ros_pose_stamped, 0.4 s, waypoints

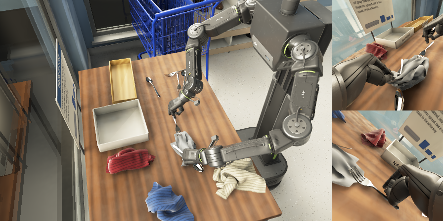R 553 32 852, 2 7 -100, 100 0 2, 0, tips 17 37 68, 15 40 105, 5 36 62, -9 34 55, -19 32 51. L 557 299 892, -16 -39 -91, -91 42 -2, 0, tips 13 -37 103, 18 -42 105, 4 -39 106, -11 -38 102, -23 -39 91. Base. Camera 789 919 1906, -14 -66 -74, -97 24 -3
right_pose: {position: {x: 0.5527, y: 0.0321, z: 0.8519}, orientation: {x: -0.705, y: -0.708, z: -0.033, w: 0.017}}
right_gripper: {position: 0.0000}
right_thumb: {thumb_x: 0.0173, thumb_y: 0.0369, thumb_z: 0.0677}
right_index: {index_x: 0.0146, index_y: 0.0403, index_z: 0.1047}
right_middle: {middle_x: 0.0052, middle_y: 0.0363, middle_z: 0.0624}
right_ring: {ring_x: -0.0088, ring_y: 0.0337, ring_z: 0.0555}
right_little: {little_x: -0.0188, little_y: 0.0322, little_z: 0.0506}
left_pose: {position: {x: 0.5570, y: 0.2990, z: 0.8918}, orientation: {x: 0.525, y: -0.823, z: 0.125, w: 0.179}}
left_gripper: {position: 0.0000}
left_thumb: {thumb_x: 0.0125, thumb_y: -0.0372, thumb_z: 0.1033}
left_index: {index_x: 0.0181, index_y: -0.0418, index_z: 0.1054}
left_middle: {middle_x: 0.0038, middle_y: -0.0389, middle_z: 0.1061}
left_ring: {ring_x: -0.0107, ring_y: -0.0381, ring_z: 0.1023}
left_little: {little_x: -0.0228, little_y: -0.0390, little_z: 0.0911}
base: {forward: 0.0000, left: 0.0000, turn_left: 0.000}

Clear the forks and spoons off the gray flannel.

right_pose: {position: {x: 0.5510, y: 0.0774, z: 0.8397}, orientation: {x: -0.706, y: -0.708, z: -0.028, w: 0.021}}
right_thumb: {thumb_x: 0.0172, thumb_y: 0.0368, thumb_z: 0.0677}
right_index: {index_x: 0.0144, index_y: 0.0395, index_z: 0.1049}
right_middle: {middle_x: 0.0051, middle_y: 0.0362, middle_z: 0.0629}
right_ring: {ring_x: -0.0088, ring_y: 0.0337, ring_z: 0.0554}
right_little: {little_x: -0.0188, little_y: 0.0322, little_z: 0.0505}
left_pose: {position: {x: 0.5570, y: 0.2992, z: 0.8917}, orientation: {x: 0.525, y: -0.823, z: 0.125, w: 0.178}}
left_thumb: {thumb_x: 0.0148, thumb_y: -0.0518, thumb_z: 0.0971}
left_index: {index_x: 0.0161, index_y: -0.0290, index_z: 0.0999}
left_middle: {middle_x: 0.0043, middle_y: -0.0320, middle_z: 0.1022}
left_ring: {ring_x: -0.0106, ring_y: -0.0387, ring_z: 0.1021}
left_little: {little_x: -0.0226, little_y: -0.0389, little_z: 0.0913}
base: {forward: 0.0000, left: -0.0001, turn_left: 0.000}
